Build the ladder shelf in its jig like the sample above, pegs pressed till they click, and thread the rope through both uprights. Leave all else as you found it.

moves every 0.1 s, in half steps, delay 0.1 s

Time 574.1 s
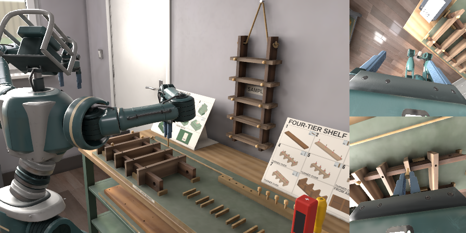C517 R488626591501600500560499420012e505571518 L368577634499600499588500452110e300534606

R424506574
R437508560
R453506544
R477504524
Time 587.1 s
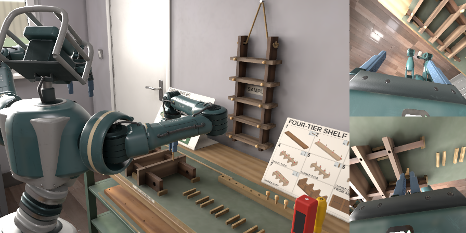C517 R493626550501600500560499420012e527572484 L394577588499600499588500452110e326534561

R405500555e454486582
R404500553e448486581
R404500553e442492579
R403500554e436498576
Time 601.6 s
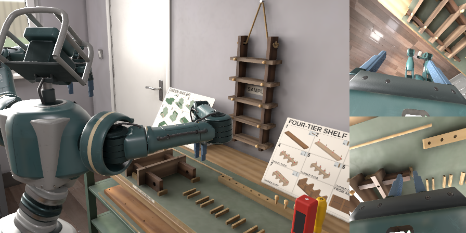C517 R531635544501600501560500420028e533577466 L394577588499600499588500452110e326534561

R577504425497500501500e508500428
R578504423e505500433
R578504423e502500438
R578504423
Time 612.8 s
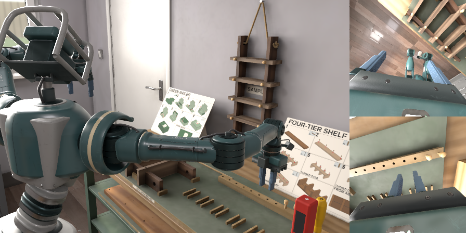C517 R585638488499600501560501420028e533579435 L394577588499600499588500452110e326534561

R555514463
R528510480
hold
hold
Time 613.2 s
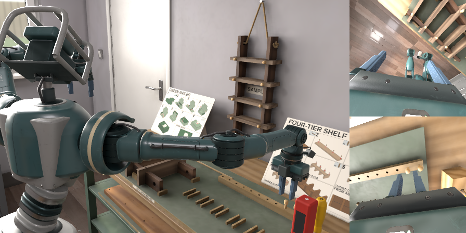C517 R595640481499600501560501420028e534580438 L394577588499600499588500452110e326534561

hold
R501514503498500499494
R499528502
R499532502
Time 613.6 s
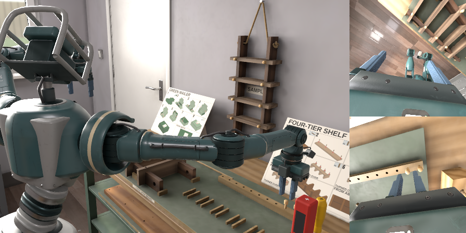C517 R595642482500600500560500420023e534580439 L394577588499600499588500452110e326534561

R500528500
R500518500
hold
hold
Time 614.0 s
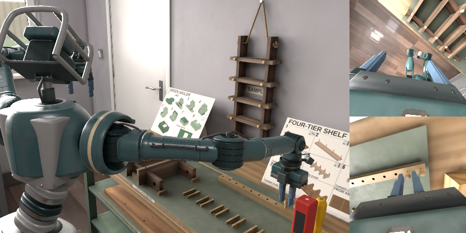C517 R595647482500600500560500420022e534582439 L394577588499600499588500452110e326534561

R500498500500500500478
hold
hold
hold
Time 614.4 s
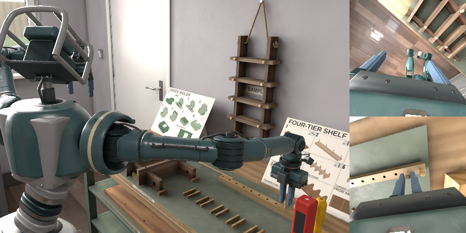C517 R595647482500600500560500420013e534581439 L394577588499600499588500452110e326534561

hold
hold
R500476500
R499452502
R490442508
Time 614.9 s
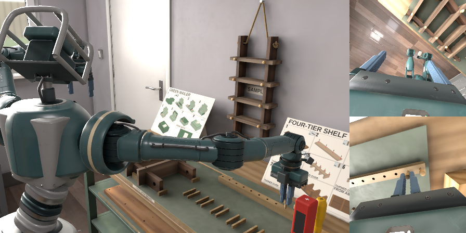C517 R595643482500600500560500420012e534580439 L394577588499600499588500452110e326534561

R481450517
R462464533
R446476549
R432482564
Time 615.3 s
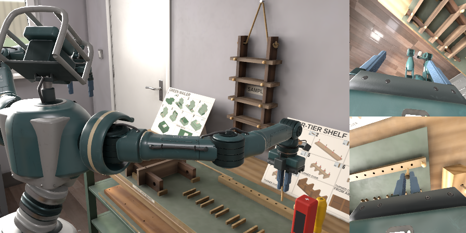C517 R589634487500600500560500420012e533579436 L394577588499600499588500452110e326534561

R423482571e500488507
R420480573
R420480573
R419482575
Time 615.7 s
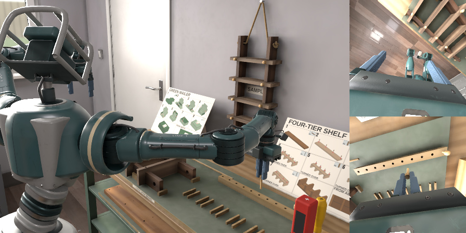C517 R573630502500600500560499420012e533577439 L394577588499600499588500452110e326534561

R419482575
R419484575
R421488574
R420492576e502484552
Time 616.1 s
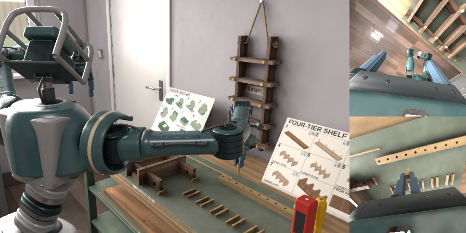C517 R555626517500600500560499420012e534575447 L394577588499600499588500452110e326534561

R419496575
R419498575
R419500575502500501500
R420502576
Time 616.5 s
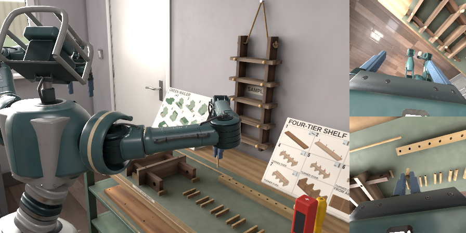C517 R538626533500600500560500420012e534573461 L394577588499600499588500452110e326534561

R420502576
R420500576
R420500576
R420504576e470490582
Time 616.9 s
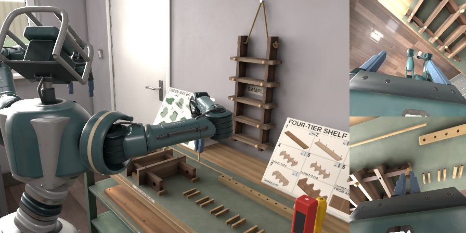C517 R521626549500600500560500420012e530572477 L394577588499600499588500452110e326534561

R422506573
R438506558
R454508543
R475506522
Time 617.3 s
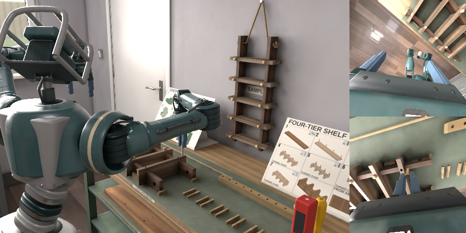C517 R506627563500600500560500420012e523571491 L394577588499600499588500452110e326534561

hold
hold
hold
hold
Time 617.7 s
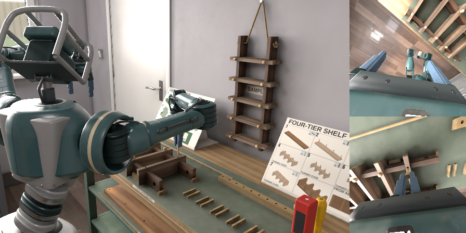C517 R504627565500600500560500420012e523571492 L394577588499600499588500452110e326534561

R501510498
R501522498
R500534500500498500500
R500540500
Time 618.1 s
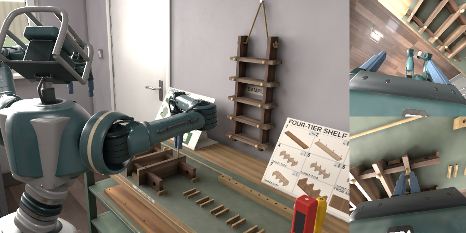C517 R504631565500600500561500420012e523573492 L394577588499600499588500452110e326534561

R500542500
R500538500
R500538500
R500538500
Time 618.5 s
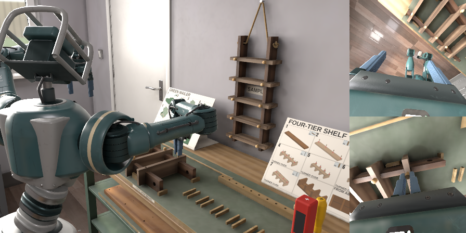C517 R504637565500600501561501421013e523576493 L394577588500600499588500452110e326534561

R501538498
hold
hold
hold
R501508498500500500510
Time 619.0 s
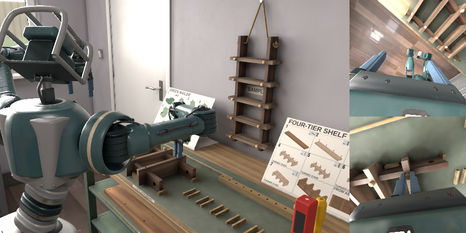C517 R504640565500600501561501421012e523577493 L394577588499600499588500452110e326534561

R501502498500498500507
R500500500
R500496500500500500500
R500494500
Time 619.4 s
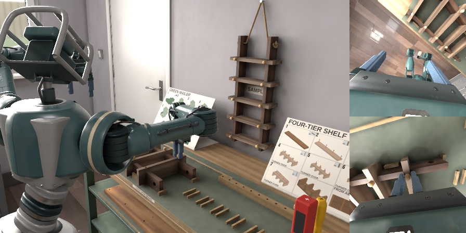C517 R504641565500600501561501421019e523577493 L394577588499600499588500452110e326534561

R500492500
R500484500
R500474500
R500470500498502499500
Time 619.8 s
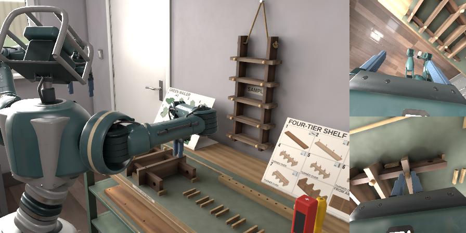C517 R504638565500600501561501421019e523576492 L394577588499600499588500452110e326534561

R498472499
R497482501
hold
hold
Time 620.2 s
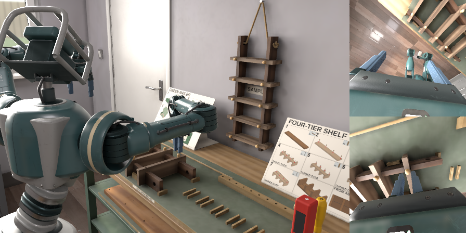C517 R504633565501600500561500420019e523574493 L394577588499600499588500452110e326534561

R500502500500500500481
hold
hold
hold
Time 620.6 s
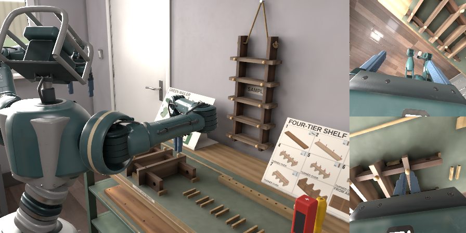C517 R504633565501600500561500420003e523574493 L394577588499600499588500452110e326534561

R500502500
R500514500
R500526500
R500532500
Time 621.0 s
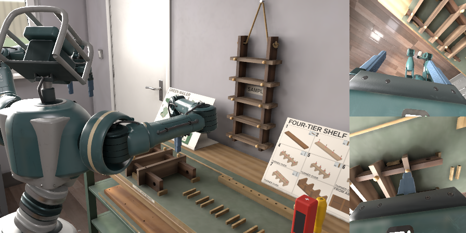C517 R504635565501600500561500420000e523575493 L394577588499600499588500452110e326534561

R502530501
R501530498
hold
hold
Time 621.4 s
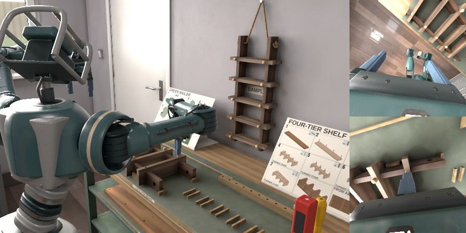C517 R504637565501600501561500420000e523576493 L394577588500600499588500452110e326534561

R504506498499500502528
R506488494500498500500
R520480482
R533476468
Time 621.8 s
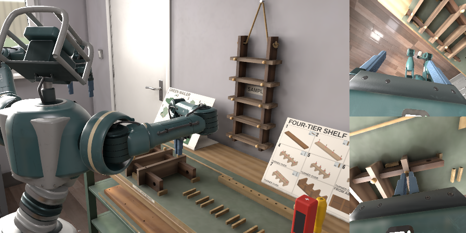C517 R505635563501600501561500421017e524575490 L394577588499600499588500452110e326534561

R552490447
R569500434e531492428
R579504426
R581502422
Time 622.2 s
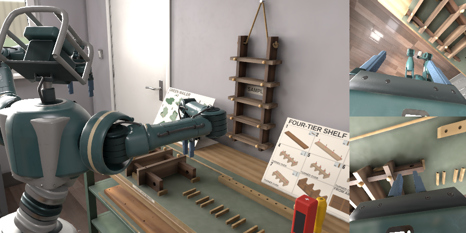C517 R519634551501600502561501421028e531574476 L394577588499600499588500452110e326534561

R582504420
R582504420497502501500
R582504420
R582504420
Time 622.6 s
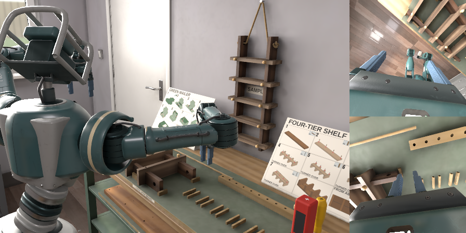C517 R537635534501600501561500420028e534576458 L394577588499600499588500452110e326534561

R582504420
R582504420
R582504420
R582504420
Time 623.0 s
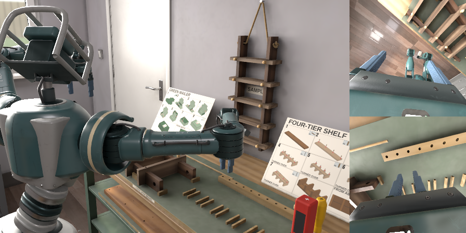C517 R554636517501600501561500420028e534578444 L394577588499600499588500452110e326534561

R582504420
R583502421499500502500
R583502421
R581504422
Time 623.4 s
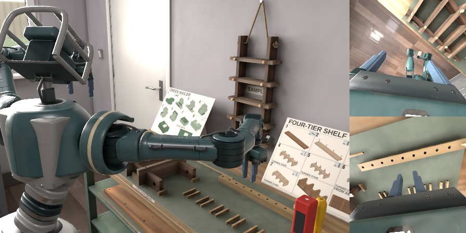C517 R572636500500600500561501420028e533579436 L394577588499600499588500452110e326534561

R582504420e495496485
R582504420
R582508423
R581516429
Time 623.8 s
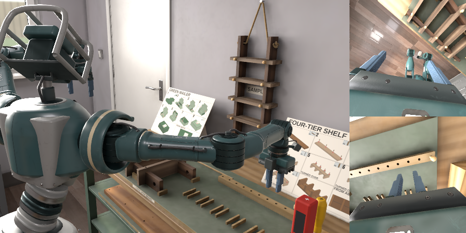C517 R589637483499600500560501420028e533579434 L394577588499600499588500452110e325533561

R569516446
R551514460
R528506480
R509502493
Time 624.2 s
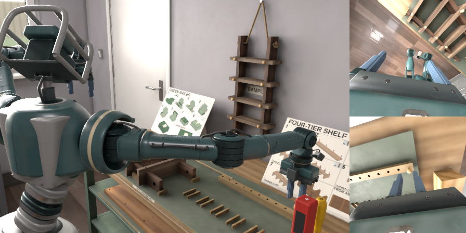C517 R600640474499600500560501420028e534580440 L394577588499600499588500452110e325533561

hold
hold
hold
hold
R499514502499500502494
